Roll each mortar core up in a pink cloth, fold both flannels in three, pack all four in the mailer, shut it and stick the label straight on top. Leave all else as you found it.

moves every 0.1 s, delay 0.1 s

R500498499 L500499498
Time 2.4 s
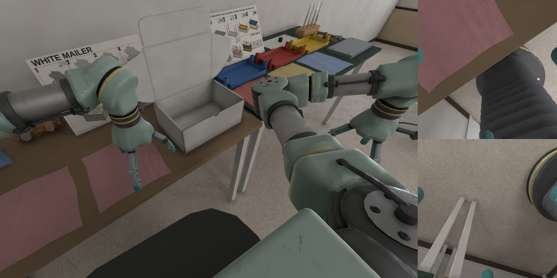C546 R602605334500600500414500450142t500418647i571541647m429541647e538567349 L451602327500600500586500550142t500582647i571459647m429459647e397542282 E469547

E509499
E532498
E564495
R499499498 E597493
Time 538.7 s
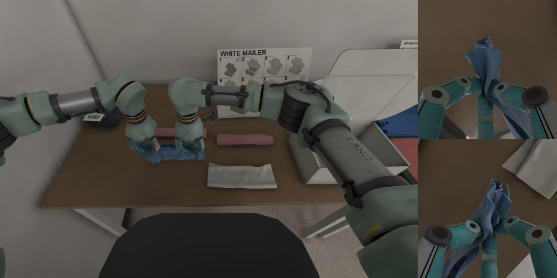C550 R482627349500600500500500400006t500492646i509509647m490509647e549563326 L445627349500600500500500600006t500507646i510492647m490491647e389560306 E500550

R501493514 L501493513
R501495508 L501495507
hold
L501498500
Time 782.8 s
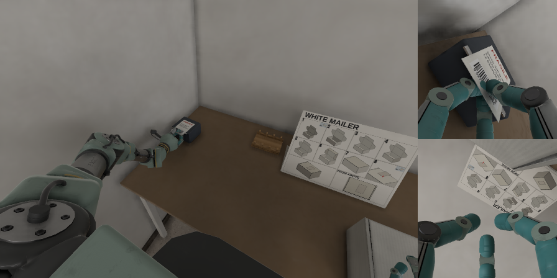C544 R612629274548520585413503549020t500482646i516509646m484509647e627582181 L454665431530521593512402519000t500506646i506494647m495492647e419598335 E530544

L500488499498500502500
L500489499499500502500
Li488509492m512518490
L500493498m511520489
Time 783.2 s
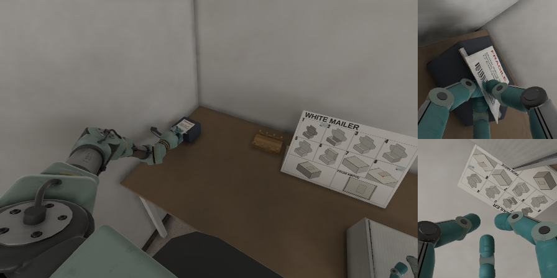C544 R612629274548520585413503549020t500482646i516509646m484509647e627582180 L454663431529525592514403522002t500505646i505495645m495486648e416594336 E530544

hold
L499493498i490507493m511522489
hold
Lm511523488
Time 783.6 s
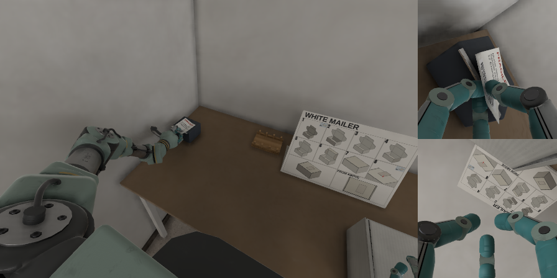C544 R612629274548520585413503549020t500482646i516509646m484509647e627582180 L454663431529525592515404522002t500505646i505495646m495486648e416593336 E530544

L500494497
L499494496i490506494m511524488
L499495495
L498495494
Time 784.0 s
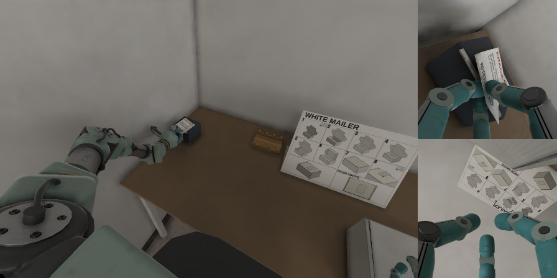C544 R612629274548520585413503549020t500482646i516509646m484509647e627582180 L454662431529525592515404522002t500505645i505494646m494487648e416593336 E530544

L497495492
L496494491i491505495m511525487
L496497490499500500500i488505493m513511490
L498499493498500500500i489509492m514507491
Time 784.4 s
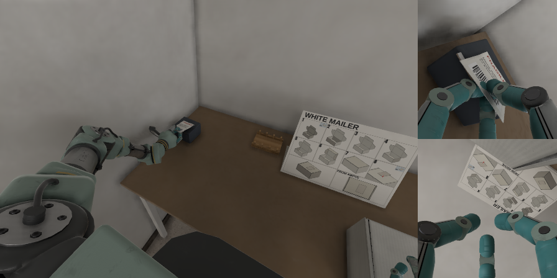C544 R612629274548520585413503549020t500482646i516509646m484509647e627582181 L453661430529524593514403521000t500507646i505494646m493497647e414592336 E530544

L499498496498500501500
L500497497497500501500m514508491
L499494498497500502500
L499493498
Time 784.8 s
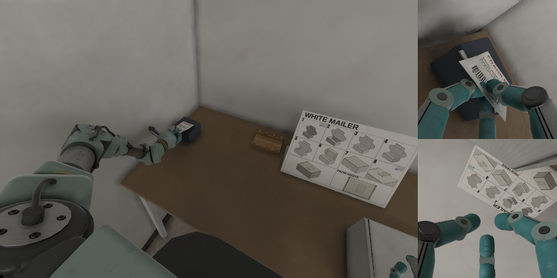C544 R618626275548520585413503548020t500482646i516509646m484509647e633579181 L458657429528527592515404524000t500507646i505494646m494496647e418587336 E530544

L499493498498500501500
L500495498
hold
hold
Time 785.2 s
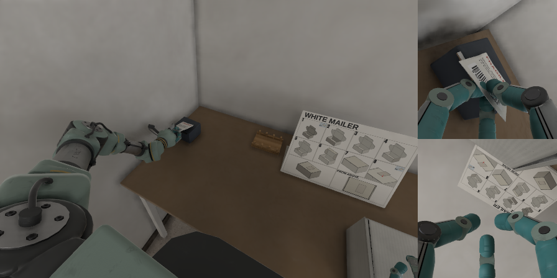C544 R618626275548520585413503548020t500482646i516509646m484509647e633579182 L458656429528530591516405526000t500507646i505494646m494496647e416584337 E530544

L499497499
R498498503498498499500 L499491498499500501500
R496498507496495498500 L498482497498500502500
R494498513492492497500 L497471495496500503500
